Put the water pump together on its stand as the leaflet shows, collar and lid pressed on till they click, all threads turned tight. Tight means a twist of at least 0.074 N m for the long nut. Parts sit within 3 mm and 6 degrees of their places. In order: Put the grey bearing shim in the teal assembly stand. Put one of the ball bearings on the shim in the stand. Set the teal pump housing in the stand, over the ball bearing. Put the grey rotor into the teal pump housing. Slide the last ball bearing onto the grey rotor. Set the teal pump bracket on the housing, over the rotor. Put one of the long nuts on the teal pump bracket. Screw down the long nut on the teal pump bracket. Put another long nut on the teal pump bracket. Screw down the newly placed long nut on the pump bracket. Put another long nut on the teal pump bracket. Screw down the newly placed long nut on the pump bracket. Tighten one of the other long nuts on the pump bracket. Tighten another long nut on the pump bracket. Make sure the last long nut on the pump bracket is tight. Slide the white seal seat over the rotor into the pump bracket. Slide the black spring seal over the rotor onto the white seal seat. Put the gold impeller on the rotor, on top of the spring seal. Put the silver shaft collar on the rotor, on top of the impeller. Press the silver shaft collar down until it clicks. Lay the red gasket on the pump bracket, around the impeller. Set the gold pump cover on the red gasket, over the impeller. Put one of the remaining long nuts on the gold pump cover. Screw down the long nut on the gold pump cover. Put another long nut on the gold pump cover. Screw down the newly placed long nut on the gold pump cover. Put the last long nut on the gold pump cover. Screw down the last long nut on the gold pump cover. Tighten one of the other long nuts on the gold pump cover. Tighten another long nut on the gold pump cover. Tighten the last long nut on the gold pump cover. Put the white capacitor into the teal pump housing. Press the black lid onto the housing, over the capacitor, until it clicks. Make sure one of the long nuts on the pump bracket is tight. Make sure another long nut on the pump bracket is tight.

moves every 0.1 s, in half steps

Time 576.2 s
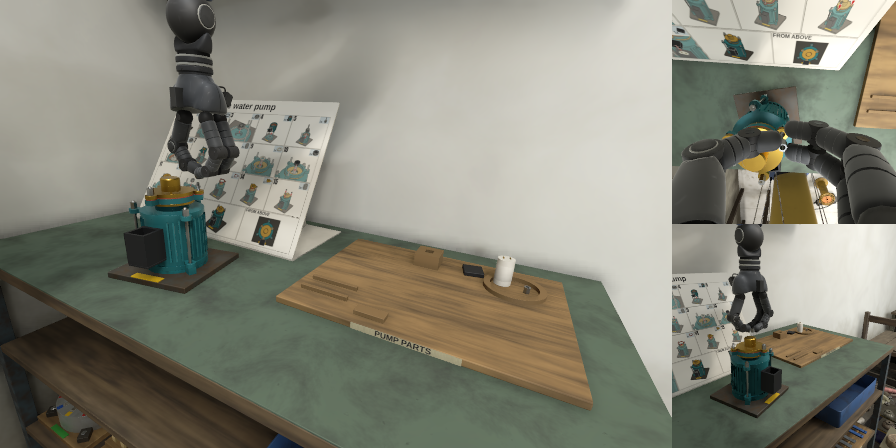C517 R437527405499600500588501453002t500486658i515510659m485512660e518392353

R492510500
R495508496
R497504495
hold
R499500498
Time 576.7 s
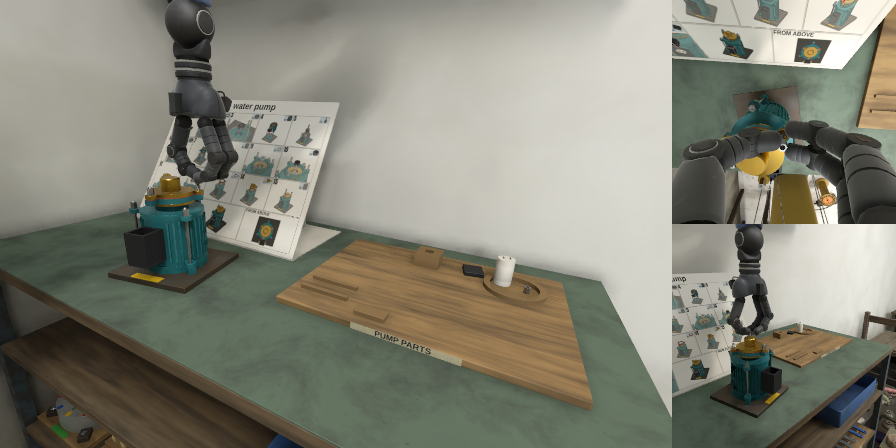C517 R436529404499600500588501453002t500486658i515510659m485512660e518394353

hold
R498498501
R498498501501498498500
R496500501
R494500498500500500500
hold
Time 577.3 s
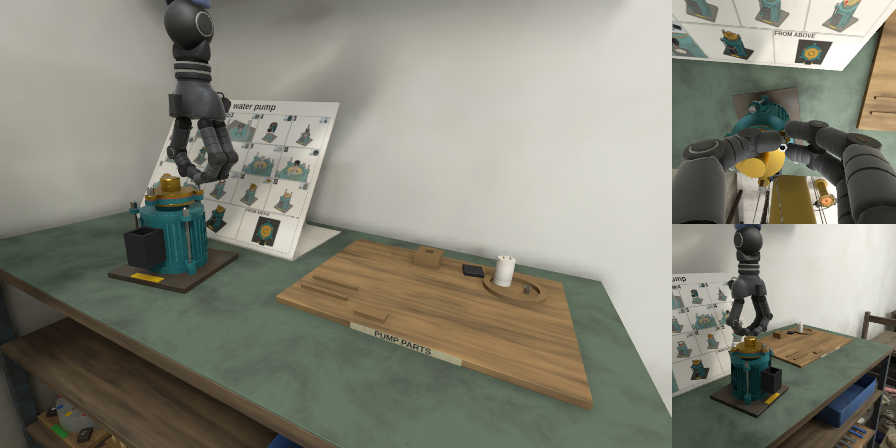C517 R436529405500600500589500454002t500486658i515510659m485512660e517394354

R497500497
R499502498
R499504498
R499506498
R498506499
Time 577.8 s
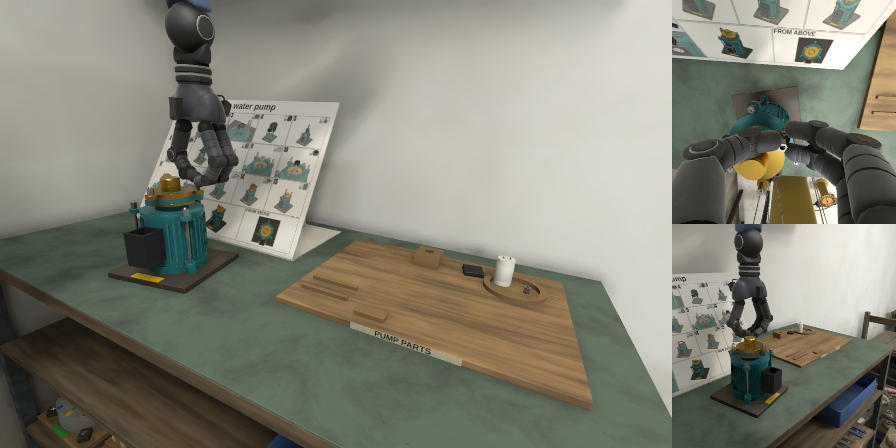C517 R436531405499600500589500454002t500486658i515510659m485512660e517395354

R497504497500506500500
R497500495500534500500
R498498493500566500500
R498498491501586498500
R499498489501594498500e512528493
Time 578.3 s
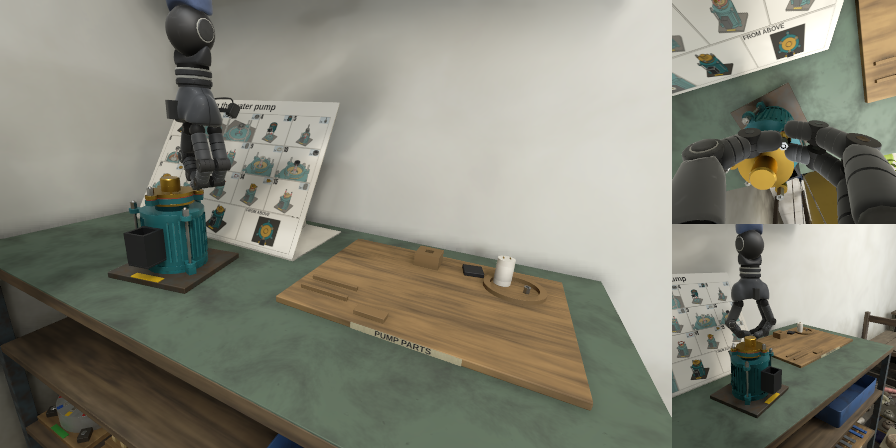C517 R437532404500600500562500421002t500486658i515510659m485512660e519400352

R499498489500596500500e514524489
R499498489500596500500
R499498489500590500500t500502500i500499500m500497498
R499498489501580498500
R498498491501560498500
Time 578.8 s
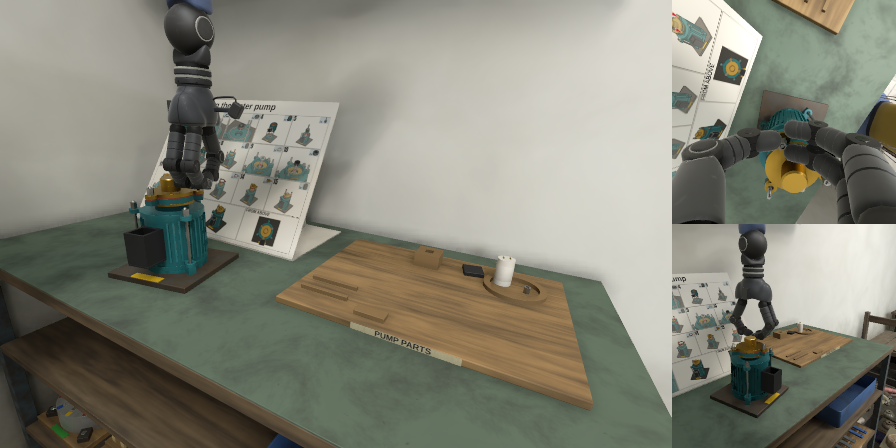C517 R437532402500600500481500402002t500485659i515509659m485511660e522406350

R497498495500530500500t500503499m500498499
hold
hold
hold
R499498498500498500500t500501500m500499500
Rt500499500i500501500m500501500
